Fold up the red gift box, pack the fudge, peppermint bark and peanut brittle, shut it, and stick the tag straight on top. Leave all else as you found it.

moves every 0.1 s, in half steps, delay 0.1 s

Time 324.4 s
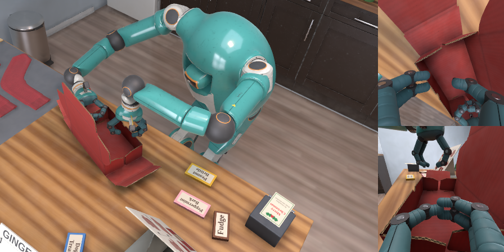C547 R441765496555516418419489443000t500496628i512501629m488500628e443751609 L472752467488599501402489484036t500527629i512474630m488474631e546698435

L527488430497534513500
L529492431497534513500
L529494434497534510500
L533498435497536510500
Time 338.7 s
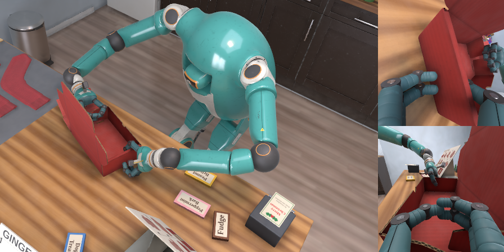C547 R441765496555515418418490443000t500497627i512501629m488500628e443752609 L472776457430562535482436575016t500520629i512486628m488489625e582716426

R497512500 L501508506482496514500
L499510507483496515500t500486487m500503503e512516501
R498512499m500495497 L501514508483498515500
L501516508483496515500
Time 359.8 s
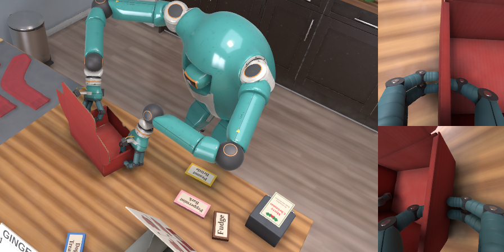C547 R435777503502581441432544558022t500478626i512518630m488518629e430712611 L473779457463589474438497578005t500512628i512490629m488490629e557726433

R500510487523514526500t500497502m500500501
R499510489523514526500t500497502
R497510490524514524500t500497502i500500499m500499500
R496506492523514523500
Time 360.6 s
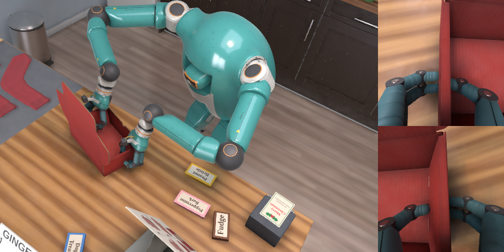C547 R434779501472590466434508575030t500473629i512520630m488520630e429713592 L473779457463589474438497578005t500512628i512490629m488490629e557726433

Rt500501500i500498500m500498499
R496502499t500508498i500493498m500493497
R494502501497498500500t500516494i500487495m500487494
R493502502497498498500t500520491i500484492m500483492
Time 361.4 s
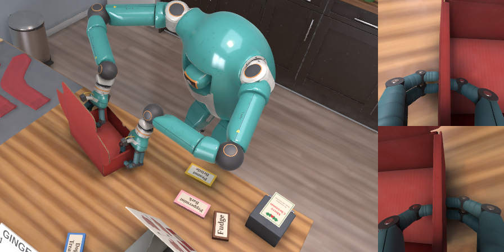C547 R433779502475589462433512574015t500481627i512514629m488514628e429712595 L473779457463589474438497578005t500512628i512490629m488490629e557726433

R496502502497498498500t500514493i500485493m500485493
Rt500512494
R501500498t500513494i500485493m500485493
Rm500484493
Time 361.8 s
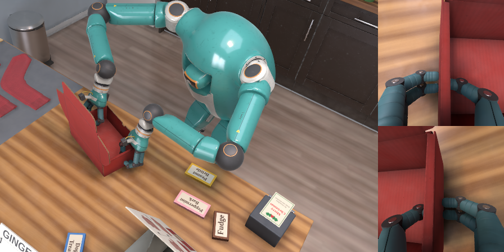C547 R432780503476589461433514573005t500486627i512509629m488509628e428712597 L473779457463589474438497578005t500512628i512490629m488490629e558726433

Rt500514493i500484492m500484492
Rt500515492i500484491m500483491
hold
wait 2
R501500496485492496500t500514492
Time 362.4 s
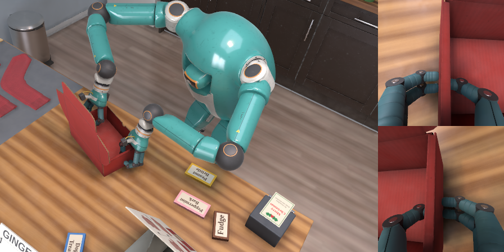C547 R432780503476589461433514573005t500486628i512508630m488509630e428712597 L473779457463589474438497578005t500512628i512490629m488490629e557726433

R501502496472484493500t500513493i500486490m500485490
R502502497466482491500t500512492
R504504495465482493500t500512492i500486490m500486491
R504504495465480493500i500487491m500487492
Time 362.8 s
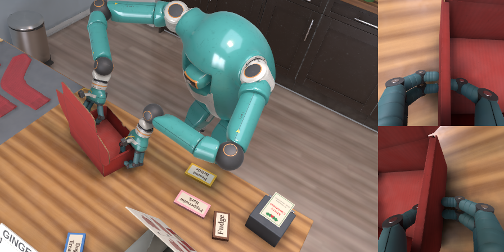C547 R432779503484581444427529562006t500484630i512508630m488508629e429713606 L473779457463589474438497578005t500512628i512490629m488490629e558726433

R505504494467480494500m500488494
R505508494476488499500
R504514495483492502500
R505520497486492504500
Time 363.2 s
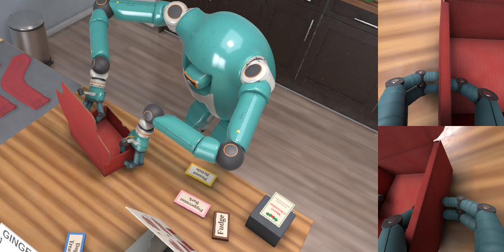C547 R432779502490572431424539552009t500484631i512511630m488510628e430715614 L473779457463589474438497578005t500512628i512490629m488490629e558726433

R505522497485492506500e511542519
Rt500514489i500486493m500487495
hold
hold
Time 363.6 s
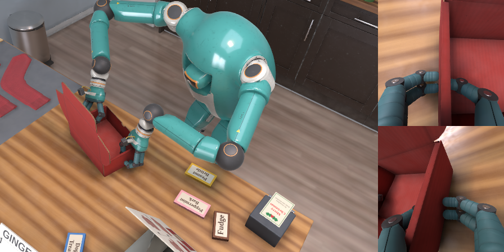C547 R432779502489572431423538552009t500484630i512511630m488510628e431717615 L473779457463589474438497578005t500512628i512490629m488490629e558726433

R502526494479490507500t500507495i500493497m500493498
R503528492476490511500t500500501i500499500m500499500
R502530491474490513500t500498500i500501500m500500501e519562528
R501534493474488513500t500497500i500501500m500501500e522570530
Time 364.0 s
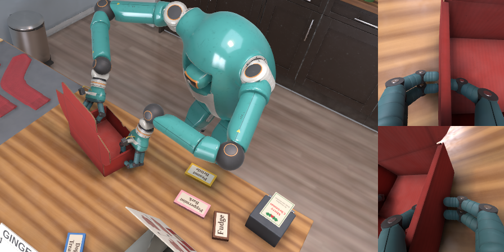C547 R432778502488568428421538549012t500483630i512513630m488512628e431718616 L473779457463589474438497578005t500512628i512490629m488490629e558726433

R499536492477490513500t500497500i500502500m500502501e522568527 L498518503
R499540494479492514500t500495500i500506500m500506501e523566523
R499542494479492514500t500493500i500509500m500510502e525570523
R500546497480492515500i500509500m500510503e528574522
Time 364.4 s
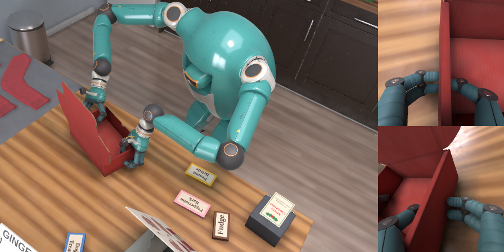C547 R432778500489560421418539541026t500476631i512519631m488519629e433724619 L473779457463589474438497578005t500512628i512490629m488490629e557726433

Rt500497499i500507500m500509502
Rt500501498i500502500m500503501
Rt500503498i500499500m500499500
Rt500504499i500498500m500497500
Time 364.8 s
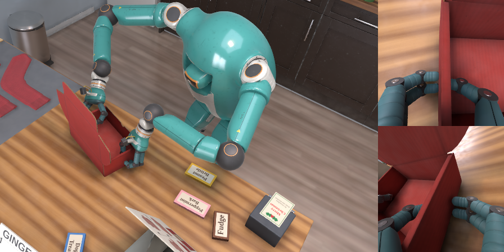C547 R432777499490556418416539537040t500470629i512526631m488527631e434726620 L473779457463589474438497578005t500512628i512490629m488490629e557726433

Rt500505500i500498500
R499548507t500506500
R504536511497500500500t500506500e516542518
R509524515499498494500t500506500e512524517
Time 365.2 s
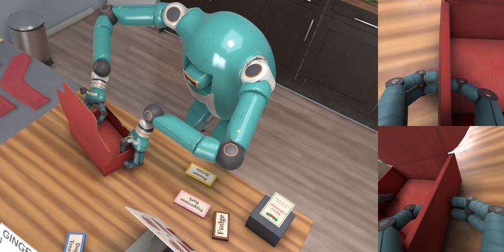C547 R432777499490556418416540537035t500472629i512524631m488524631e434726620 L473779457463589474438497578005t500512628i512490629m488490629e557726433

R512508514499496492500e505502517
R513496516500496490500t500501501
R508494509498496493500t500500499i500497499m500497499
Rt500498501i500499500m500499500
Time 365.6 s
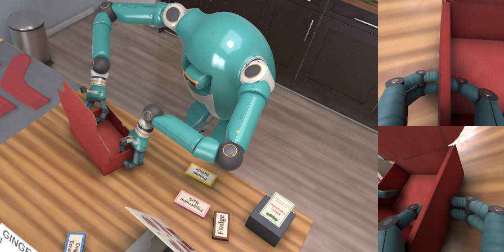C547 R435776502498560420419546537030t500477629i512524631m488524631e433723622 L472779457463589475438497579005t500512627i512490629m488490629e557727433

Rm500499500
R500502500t500499501m500501500
R500496500t500497500i500502500m500503500
R498466499502502501500t500498500i500503500
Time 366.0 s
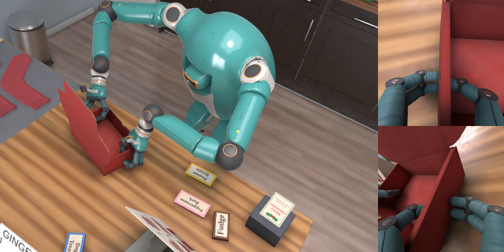C547 R435776503498559419419546535031t500475630i512524631m488524631e434722622 L472779457463589475438497579005t500512627i512490629m488490629e557727433

R498436499507504501500m500502500
R501432498517510501500i500501500
R500444500528516504500
R500452500532520505500e485462455
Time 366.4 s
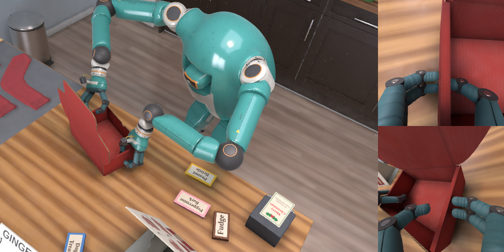C547 R435764502493565424420542543036t500473630i512526631m488526631e432716622 L472779457463589475438497579005t500512627i512490629m488490629e557727433

R500452503535522504500
R504452508535522504500
R507456511533520506500
R505462509529516505500
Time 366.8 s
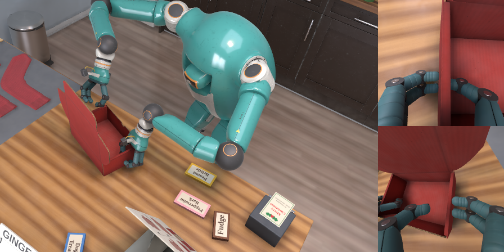C547 R436753504480581445427526564036t500473630i512526631m488526631e429708611 L472779457463589475438497579005t500512627i512490629m488490629e557726433

R504474508522512502500
R501488506512508501500
hold
hold
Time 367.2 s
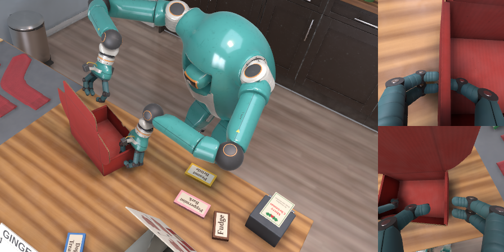C547 R437748506475587457432515572036t500473630i512526631m488526631e428704602 L472779457463589475438497579005t500512627i512490629m488490629e557726433

R498502499
hold
R498504499
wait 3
Rt500498502i500501502m500502502
Rt500488510i500511510m500512510
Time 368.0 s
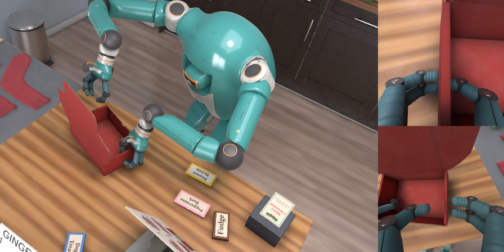C547 R437748506475587457432515572036t500473630i512526631m488526631e428704602 L472779457463589475438497579005t500512627i512490629m488490629e557726433

Rt500476516i500529516m500529516
Rt500463514i500537514m500536514
Rt500466507i500532507m500531507
Rt500477501
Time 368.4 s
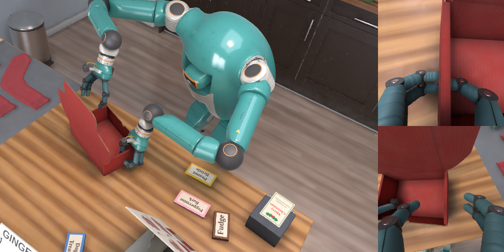C547 R437748506475587457432515572098t500443647i512558647m488558647e428704602 L472779457463589475438497579005t500512627i512490629m488490629e557726433

Rt500487498i500511499m500511499
hold
hold
R498476496505486507500t500511500i500491500m500491500
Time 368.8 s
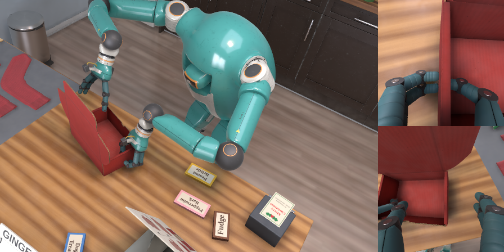C547 R437748506475587457432515572126t500425645i512574647m488573647e428704602 L472779457463589475438497579005t500512627i512490629m488490629e557726433

R497452490510474516500t500513500i500488500m500488500
R497442488511470519500t500512500m500489500
R499442489511468519500t500508499i500491499m500490499
R497442490512468520500t500506500i500490500m500489500e503460487
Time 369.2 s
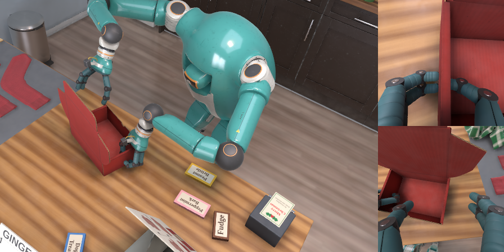C547 R437738504473587458419503559106t500438646i512562647m488561647e428699600 L472779457463589475438497579005t500512627i512490629m488490629e557726433

R497442490512470520500t500506500i500489500m500489500
R497442490511470519500t500506500i500489500m500488500
R497444490511470519500t500507500i500489500m500489500
R497444490512470520500t500507500i500489500m500489500
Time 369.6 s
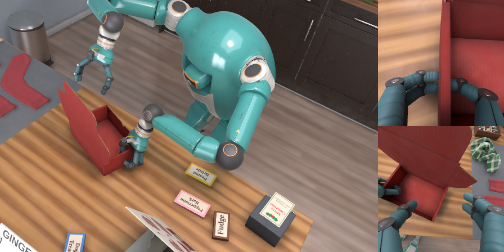C547 R436725502470586459408486538086t500445646i512549647m488548647e429692596 L472779457463589475438497579005t500512627i512490629m488490629e557726433

R497444488511470519500t500508500i500489500m500488500
R496444482511468519500t500508500i500488500m500488500
R496448476512470517500t500509500i500488500m500488500
R496454466512470520500t500509500i500490500m500495500
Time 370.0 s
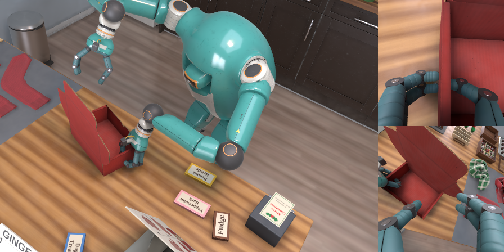C547 R436713499468585458405471514064t500454646i512536647m488534647e430686592 L472779457463589475438497579005t500512627i512490629m488490629e557726433

R494460459512470520500t500510500i500495500m500495500
R493470451511470519500t500512500i500496500
R492478445511468519500t500503499i500496499m500496499e512484459
R493486441511468519500t500510498i500490498m500490498e515484456
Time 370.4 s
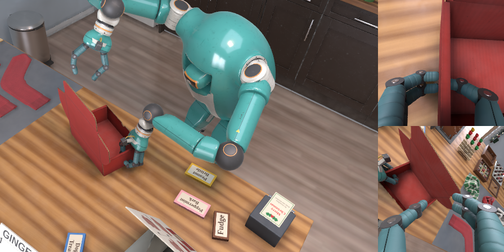C547 R435705490465584458410457489045t500467646i512529647m488529647e433681583 L472779457463589475438497579005t500512627i512490629m488490629e557726433

R493490441511470519500t500502500i500498500m500498500
R493490441510470520500t500511498i500494499m500494499
R492490443510470520500t500500501i500505501m500505501
R494492452509474515500
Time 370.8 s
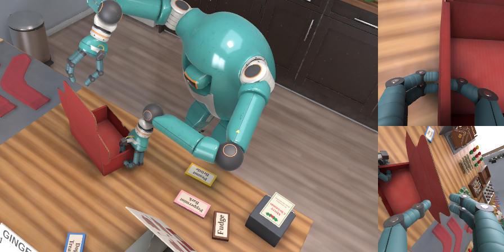C547 R434702478463582456422447466032t500474644i512523646m488523646e436679573 L472779457463589475438497579005t500512627i512490629m488490629e557727433

R496494463506480512500
R496500479502490507500
hold
R498502499500500500500
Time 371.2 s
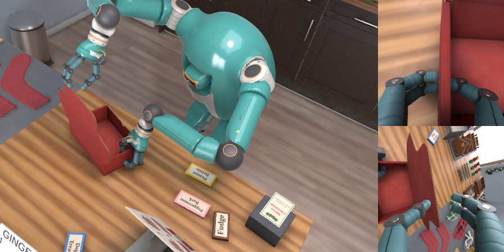C547 R433701471462581455431443455039t500471646i512528647m488528647e439678567 L472779457463589475438497579005t500512627i512490629m488490629e557727433

hold
R498504499t500504500i500495500m500496500
R498516499t500504499i500497499m500497499
R498532496t500512497i500491498m500491498
R498540496t500503500i500498500m500498500
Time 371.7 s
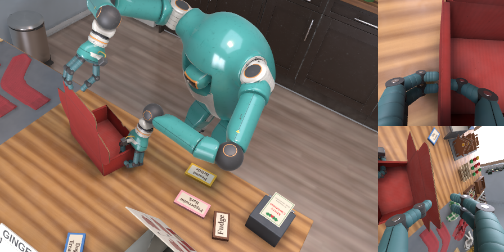C547 R433703471462581455431443455033t500474645i512525646m488525646e438678567 L472779457463589475438497579005t500512627i512490629m488490629e557727433

R498540496t500510497i500492498m500492498
R498540496t500497502i500501501m500501501
R498538496
R498524496
